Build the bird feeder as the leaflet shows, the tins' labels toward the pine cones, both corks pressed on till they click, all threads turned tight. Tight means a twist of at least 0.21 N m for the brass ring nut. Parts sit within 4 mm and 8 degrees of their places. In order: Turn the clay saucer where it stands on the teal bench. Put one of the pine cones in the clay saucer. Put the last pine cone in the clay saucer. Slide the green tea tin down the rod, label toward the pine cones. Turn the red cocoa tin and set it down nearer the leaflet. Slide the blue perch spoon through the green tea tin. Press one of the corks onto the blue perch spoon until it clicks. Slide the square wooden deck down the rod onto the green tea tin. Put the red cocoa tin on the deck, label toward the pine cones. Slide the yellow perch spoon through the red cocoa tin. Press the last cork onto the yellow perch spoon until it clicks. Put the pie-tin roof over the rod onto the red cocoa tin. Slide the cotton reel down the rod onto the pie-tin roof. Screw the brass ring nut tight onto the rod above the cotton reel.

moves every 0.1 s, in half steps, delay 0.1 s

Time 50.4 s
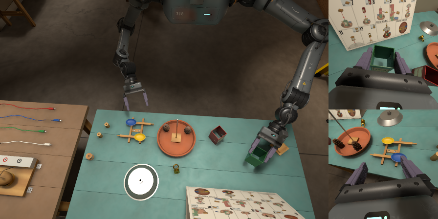C561 R457727379522557421404500474094e434700509 L593711309452555432418500558060e658640418

L432424522502496501500e502466497
L432426525502496501500e499470494
L431428523500496500500
L428430524500496500500
L428432524500496500500
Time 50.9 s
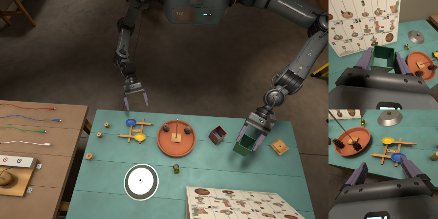C561 R457727379522557421404500474094e434700509 L574691315455555430416500554060e657632416

L424436526500496500500
L421438526500496500500
L417444528500496500500
L414452529500496500500e452468457
L411460529500496500500
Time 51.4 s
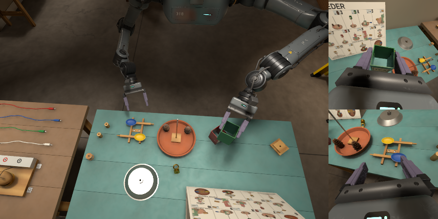C561 R457727379522557421404500474094e434700509 L552674323457555428414500551060e647625407

L407468531500496500500
L406476533500494500500
L403482533
L403486533500496500500
L403492533500494500500e400484461
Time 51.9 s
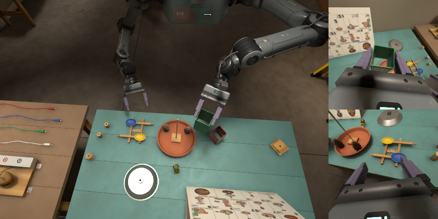C561 R457727379521557421404500474094e434699509 L527667332460555426412500547060e627620395

L406498533500494500500e397482468
L416512530500494500500e403494476
L450546518500490500500
L484580505500484500500
L502596501500484500500
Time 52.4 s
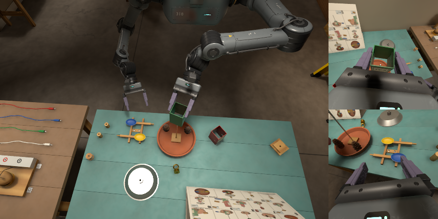C561 R456727378521557421404500474094e433700509 L507673339467555423408500540060e604623389

L503596500500484500500
L503596500500484500500
L502594501500484500500
L502594501500484500500
L502594501500484500500
